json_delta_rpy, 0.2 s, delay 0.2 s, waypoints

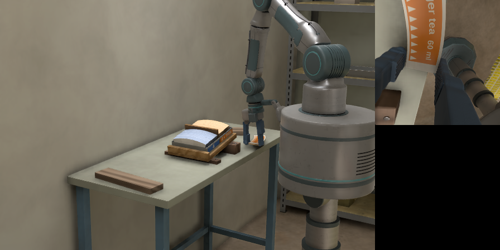R 427 -102 30, -15 -6 -99, -94 -30 16, 52. Camera -1168 1607 704, 75 -61 -25, -63 -77 1

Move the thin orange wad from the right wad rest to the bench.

{"arm": {"position": {"x": -15.9, "y": -3.4, "z": -20.1}, "rotation": {"roll": 0.6, "pitch": 0.1, "yaw": -1.8}, "grip": 0.46}}
